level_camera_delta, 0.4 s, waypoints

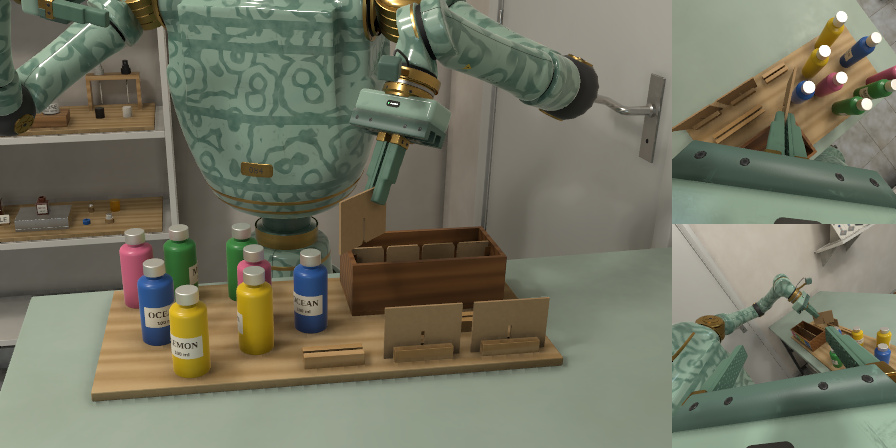R -290 144 1151, 95 18 -25, -28 19 -94, 110. L 51 342 945, -30 87 -39, -78 1 62, 2. Base. Camera 1370, 0 38 93, 100 -1 0

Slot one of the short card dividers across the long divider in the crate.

R500500500 L517516578500444501498 B500500500
